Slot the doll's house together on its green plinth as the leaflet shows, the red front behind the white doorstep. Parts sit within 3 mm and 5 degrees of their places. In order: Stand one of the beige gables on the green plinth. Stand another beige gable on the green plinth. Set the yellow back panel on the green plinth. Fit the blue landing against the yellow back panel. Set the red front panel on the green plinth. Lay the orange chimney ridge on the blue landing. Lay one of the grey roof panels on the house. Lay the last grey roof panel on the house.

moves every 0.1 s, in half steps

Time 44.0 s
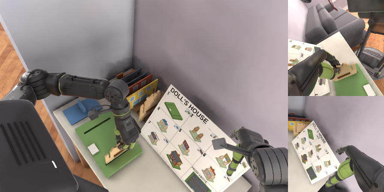C554 R575652313499600500537501593096t515488623i523606624m506606625r490540566l479539560e577651232 L492696336478598500436486576002t516462624i524446626m506445625r490457556l478458551e417660375

L499506498499502498500
L496502499497500497500
L488502507493500496500
L481502513490500493500
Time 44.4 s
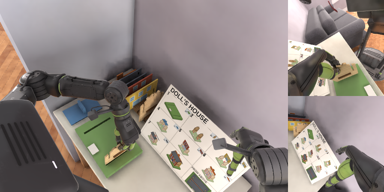C554 R575652312499600500537501593096t515488623i523606624m506606625r490540566l479539560e577651232 L492697337480598497436489576001t516462624i524446626m506445625r490457556l478458551e416662375

L479502513492500493500
L479502508494500494500
L479504506494500494500
L481506507493500496500
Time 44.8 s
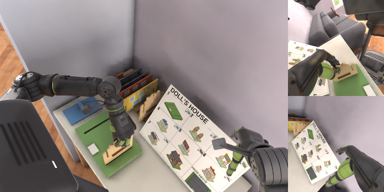C554 R575652313499600500537501593096t515488623i523606624m506606625r490540566l479539560e577651232 L489697339486599491436498577001t516462624i524446626m506445625r490457556l478458551e409665375

L489508507494500500500
L501508509494500505500t501487496
L506508506494502506500
L507510504496502507500
